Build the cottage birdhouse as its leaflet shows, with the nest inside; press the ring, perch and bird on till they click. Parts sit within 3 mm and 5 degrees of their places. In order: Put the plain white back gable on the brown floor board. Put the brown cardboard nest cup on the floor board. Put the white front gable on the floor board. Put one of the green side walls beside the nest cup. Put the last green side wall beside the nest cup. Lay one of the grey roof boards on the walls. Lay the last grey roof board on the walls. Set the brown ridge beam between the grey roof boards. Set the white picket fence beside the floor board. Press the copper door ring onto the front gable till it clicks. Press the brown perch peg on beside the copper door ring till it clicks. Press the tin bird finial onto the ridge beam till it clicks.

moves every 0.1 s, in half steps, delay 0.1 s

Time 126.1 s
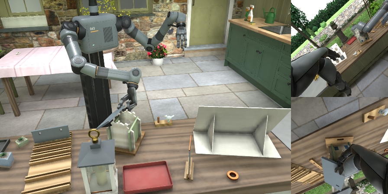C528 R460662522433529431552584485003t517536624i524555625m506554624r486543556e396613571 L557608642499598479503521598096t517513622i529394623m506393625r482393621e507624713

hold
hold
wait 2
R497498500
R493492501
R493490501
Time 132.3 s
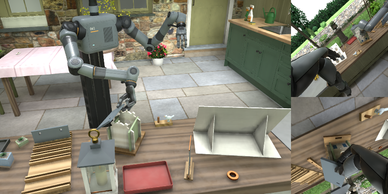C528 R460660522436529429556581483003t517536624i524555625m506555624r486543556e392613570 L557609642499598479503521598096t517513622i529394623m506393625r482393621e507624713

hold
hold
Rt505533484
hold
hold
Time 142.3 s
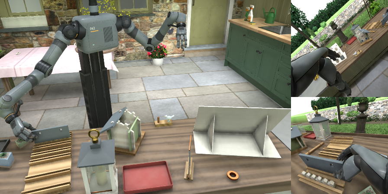C528 R344683496565574518526500404031t516523623i526570625m506570624r487540566e332624590 L557609642499598479503521598096t517513622i529394623m506393625r482393621e507624713

Rt500506500i500495500m500496500
Rt500504500i499495500m500496500
Rt500504500i500495500m500496500
Rt500504500i499494500m500496500
Rt500504500i499494500m500496500
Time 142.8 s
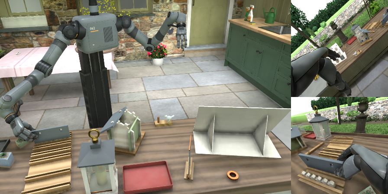C528 R344683496565574518526500404016t516531624i525562625m506564624r487540566e332624590 L557609642499598479503521598096t517513622i529394623m506393625r482393621e507624713

Rt500504500i499494500m500496501
Rt500504500i499494500m500496501
Rt501500500i500499499m500495500
Rm500494500
Rm500494499
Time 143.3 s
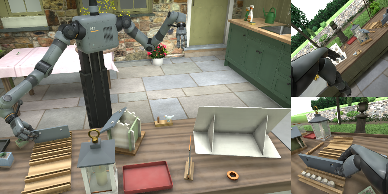C528 R344683496565574518526500404007t516534624i524556626m506558625r487540566e332623590 L557609642499598479503521598096t517513622i529394623m506393625r482393621e507624713

Rt501508498i500496499m500498498
Rt502522493i499490497m500493496r500500498
Rt503532486i499485494m500488492r500500497
Rt504533484i499482492m500485491r500500497
R500490500r500500497
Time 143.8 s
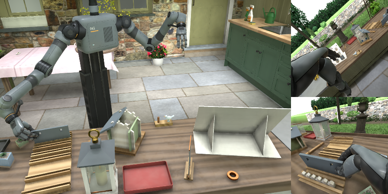C528 R344683496565574518526500404004t517536624i524556625m506556624r487540565e332624590 L557609642499598479503521598096t517513622i529394623m506393625r482393621e507624713

R499474499r500500497
R497456500i498481492r500500497
R497444503497500500500m500485492r500500497
R494428511490494504500
R486408521481488509500r500501498
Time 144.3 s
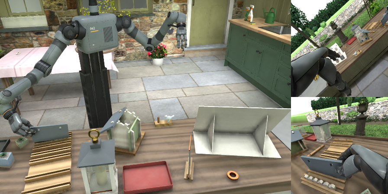C528 R343675496565574517526499403003t516536623i524555625m506555624r487540560e329624594 L557609641499598479503521598096t517513622i529394623m506393625r482393621e507624713

R479392530474484513500
R477386537472480517500
R477384540472480520500r500501499
R478384542472480523500
R480386543473480524500e459474538
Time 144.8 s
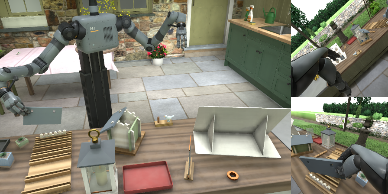C528 R337647504551586506541482411003t516536623i524555625m506555624r487541558e319623607 L557609642499598479503521598096t517513622i529394623m506393625r482393621e507624713

R481384544475482529500t505531485i498481491r500501499
R484390547476484530500
R485396546479484530500
R487416539482486528500
R492438529488490522500
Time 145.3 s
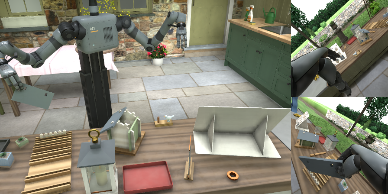C528 R331617516525596490561477424003t516536623i524555625m506555624r486543557e309616616 L557609642499598479503521598096t517513622i529394623m506393625r482393621e507624713

R495462515494494514500
R498484504
hold
hold
hold
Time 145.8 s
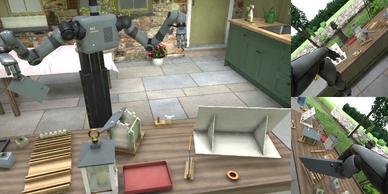C528 R330608520514598485567479429003t516536623i524555625m506555624r486543557e307613618 L557609641499598479503521598096t517513622i529394623m506393625r482393621e507624713

B500500505
B500500519
L501500501 B500500537
L503500503 B500500547
R506498500 B500500543
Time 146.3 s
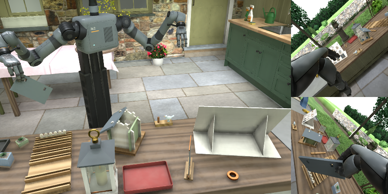C528 R338609516515598486570479432003t516536623i524555625m506555624r486543557e310613613 L558608649500598479498521598096t517513622i529394623m506393625r482393621e505624719

B500500527
R499500501
R492502500i498480491m500486493 L496498496
hold
R497500500
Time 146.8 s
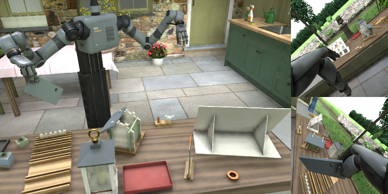C528 R353608511516598487576479439003t516536623i524555625m506555624r486543557e316613605 L561609664502598479490521597096t517513622i529394623m506393625r482393621e501624728

hold
hold
hold
hold
hold
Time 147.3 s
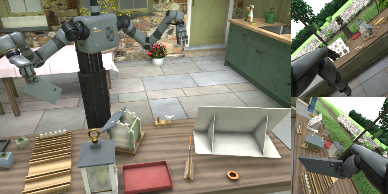C528 R352608512516598487576479438003t516536623i524555625m506556625r486543557e316613605 L561609663502598479490521597096t517513622i529394623m506393625r482393621e501624727

R506484483498494504500
R517472465498488510500
R536492445498478518500
R553524430496468525500
R567546425493460528500t505531486i498479490
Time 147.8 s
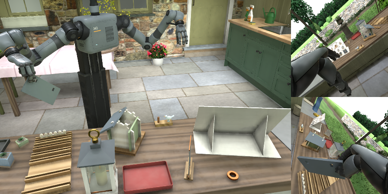C528 R356606505510599487583484446003t516536623i524555625m506556625r486543557e316606596 L561608663502598479490521597096t517513622i529394623m506393625r482393621e501624727

R578556431492456529500
R586556443492452529500
R592554456489450529500
R596548466487448528500
R596544474486448526500
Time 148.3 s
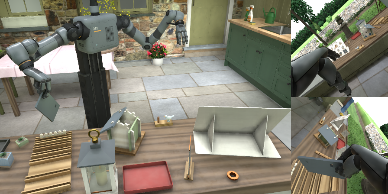C528 R377620488490598480599507486003t516536623i524555625m506555625r486543557e326595576 L561609663502598479490521597096t517513622i529394623m506393625r482393621e501624728

R594538484486448526500 L500500500
R595532491485446525500
R598526497485446525500
R597522506486448523500
R594516511485448522500
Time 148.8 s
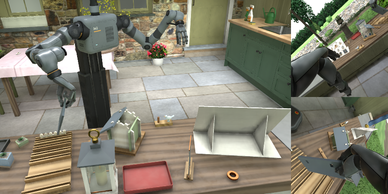C528 R402630483481590460589533532003t516536623i524555625m506555625r486543557e342591563 L561609663502598479490521597096t517513622i529394623m506393625r482393621e501624728

R591512514483448523500
R590510518482448522500
R588508522482448522500
R588506528481448523500
R588502531481448523500
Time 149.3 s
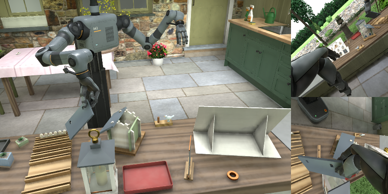C528 R428634487488578439555557561003t516536623i524555625m506555625r486543557e358594557 L561609663502598479490521597096t517513622i529394623m506393625r482393621e501624728

R585500533481448523500
R583500535479450525500
R583502540479450525500
R582502542478452523500
R582504545476452524500
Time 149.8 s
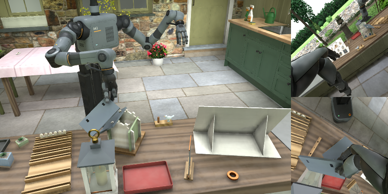C528 R452634496507564423508576564003t516536623i524555625m506555625r486543557e372595554 L561609663502598479490521597096t517513622i529394623m506393625r482393621e501624728

R581508547475452526500
R580516549475452526500
R577528551475454526500t506531486i498479489
R571548551473458524500
R563566545476462522500
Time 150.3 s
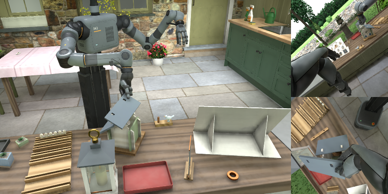C528 R475638509530549418464585538003t516536623i524555625m506555624r486543557e387596555 L561609663502598479490521597096t517513622i529394623m506393625r482393621e501624728

R545578534482472516500
R526578522487484509500
R512560513494492505500
R505538506497494503500
R501518501m500488494
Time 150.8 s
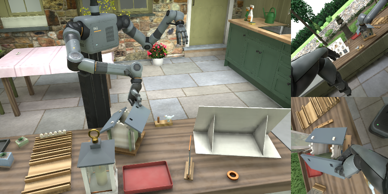C528 R486656517542542419447583515003t517535624i524554625m506554624r486543557e396603559 L561609663502598479490521597096t517513622i529394623m506393625r482393621e501624728

hold
hold
hold
hold
R492504494497502503500
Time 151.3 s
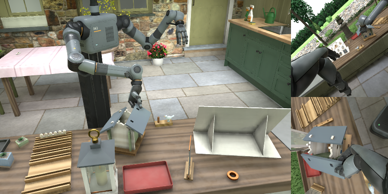C528 R487658518543541420446583514003t517535624i524554625m506554624r486543557e396604560 L561609663502598479490521597096t517513622i529394623m506393625r482393621e501624728

R482508489493504504500
R481508488491506505500
R484506488493504504500
R492504494
R496502498499502501500
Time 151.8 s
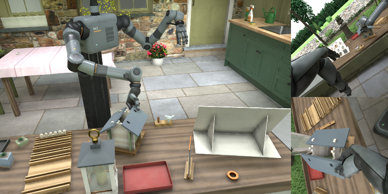C528 R483660515540538416444582511003t517535624i524554625m506554624r486543557e396604560 L561609663502598479490521597096t517513622i529394623m506393625r482393621e501624728

hold
hold
hold
R499500501
R497502500
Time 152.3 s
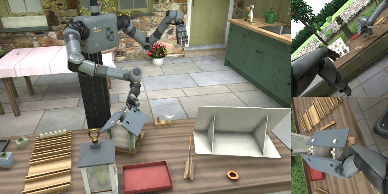C528 R483660515539538416444582511003t517535624i524554625m506554624r486543557e396604560 L561609663502598479490521597096t517513622i529394623m506393625r482393621e501624728

R496504501500498500500
hold
R497502503
R497502500
R496504501
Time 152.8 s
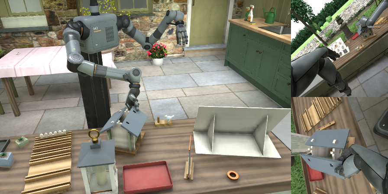C528 R482661515540538417444582511003t517535624i524554624m506554624r486543557e395605560 L561609663502598479490521597096t517513622i529394623m506393625r482393621e501624728

R496504501
hold
Rt504532486i498478489m500489495
hold
hold
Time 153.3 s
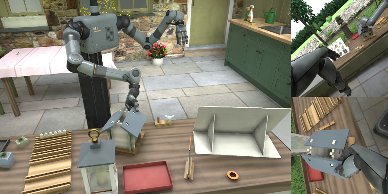C528 R481662515539539417444582511003t517535624i524554624m506554624r486543557e395605560 L561609663502598479490521597096t517513622i529394623m506393625r482393621e501624728

hold
R497504503
R493508504
R491512502
R491510502
hold
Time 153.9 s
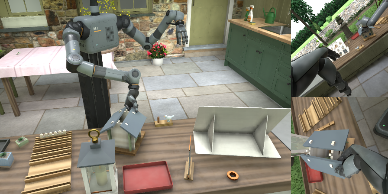C528 R480664515539539417444582511003t516535624i524554624m506554625r486543557e394606560 L561609663502598479490521597096t517513622i529394623m506393625r482393621e501624728

Rt504525490i499483492m500492495
R499500499t501509498i500494498m500497499
Rt500499500i500501500m500501500
R500500500i500502500
Rt500499499i500502500m500502500
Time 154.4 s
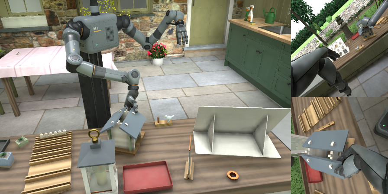C528 R480664515540538417444582511005t517533624i524555625m506555625r486543557e393606560 L561609663502598479490521597096t517513622i529394623m506393625r482393621e501624728

Rt500499499i500502500m500503500
Rt500496499i501506500m500507500r500499502
Rt500493500i501509500m500510500r500499505
Rt500495500r500498506
Rt500499500m500504500r500498506
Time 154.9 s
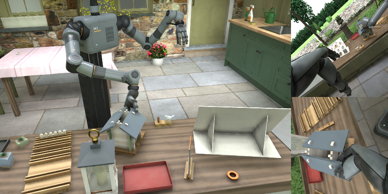C528 R480664515539538416444582511020t516527624i525563625m506564625r487542560e393606560 L561609663502598479490521597096t517513622i529394623m506393625r482393621e501624728

R500500503i500503500r500499505
R506498519
R513494537i500501500r500500502
R517480545
R518462540501502499500t500497500i500503500m500503500
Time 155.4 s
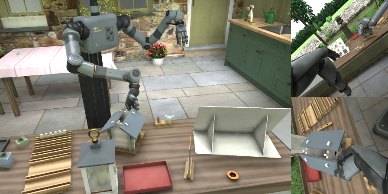C528 R482663521540538417444582511023t516527623i525567625m506566625r487540566e394606561 L561609663502598479490521597096t517513622i529394623m506393625r482393621e501624727

R516436529506512495500t500493500i501506500m500507500
R509418513510524488500
R500414492516536482500
R490420471522544477500
R479432454524548476500
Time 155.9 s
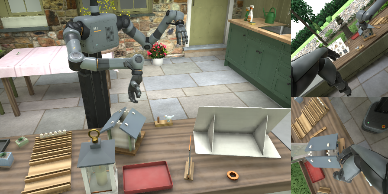C528 R483644524526544414456585530036t516520623i526573625m506573625r487540566e397603560 L561609663502598479490521597096t517513622i529394623m506393625r482393621e501624728

R470444441524550476500
R462458435525550474500
R455470427525550474500
R446484427524548476500
R441496430524548476500
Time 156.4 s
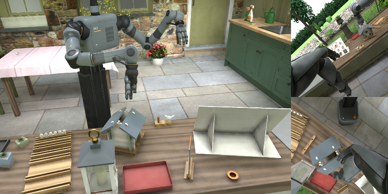C528 R473633507499561421498579561036t516520623i526573625m506573625r487540566e397598557 L561609663502598479490521597096t517513622i529394623m506393625r482393621e501624728

R432508435524548476500
R425518444524548476500
R417530457522548474500
R411540471522548474500
R407548485524548476500
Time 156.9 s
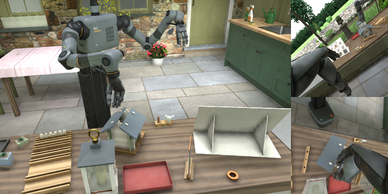C528 R453638492483580442545558567036t516520623i526573625m506573625r487540566e387598556 L561609663502598479490521597096t517513622i529394623m506393625r482393621e501624728

R405556495524548476500
R408566503524548476500
R410574509524548476500
R419580512524548476500
R429586514524548476500
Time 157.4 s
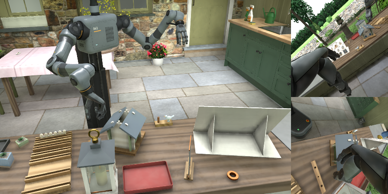C528 R430654493482593469580532550036t516520623i526573625m506573625r487540566e366608561 L561609663502598479490521597096t517513622i529394623m506393625r482393621e501624727

R441590513522546477500
R454588509521544478500
R470576506518536481500
R483562502513528485500
R491542502510520491500
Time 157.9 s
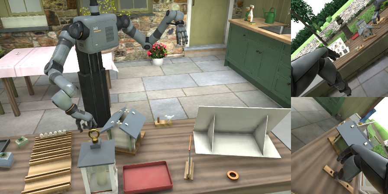C528 R415679496496600496599504513036t516520623i526573625m506573625r487540566e357618570 L561609663502598479490521597096t517513622i529394623m506393625r482393621e501624727

R496526501506512495500
R499512501
hold
R500498500500500500500
hold
hold
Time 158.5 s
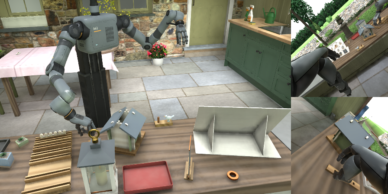C528 R414684496500600500600500506036t516520623i526573625m506573625r487540566e358621572 L561609663502598479490521597096t517513622i529394623m506393625r482393621e501624728

R506516503500498500500
R508532506500496500500
R511542506
R510542505499498499500
R504544504
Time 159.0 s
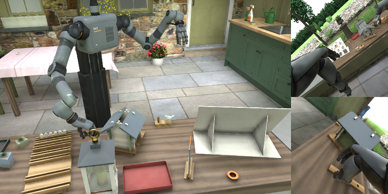C528 R416691497500600500600500507036t516520623i526573625m506573625r487540566e361622572 L561609663502598479490521597096t517513622i529394623m506393625r482393621e501624728

R501542501
R500532500
R500522500
R500512500
hold
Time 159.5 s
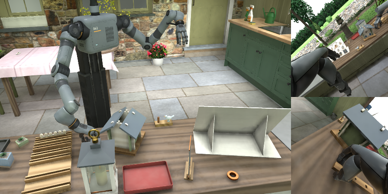C528 R417699497501600500600499508036t516520623i526573625m506573625r487540566e366623571 L561609663502598479490521597096t517513622i529394623m506393625r482393621e501624728

hold
hold
R500502500
R499504499t500503500i500497500m500497500
Rt500505500i500495500m500495500
Rm500495500
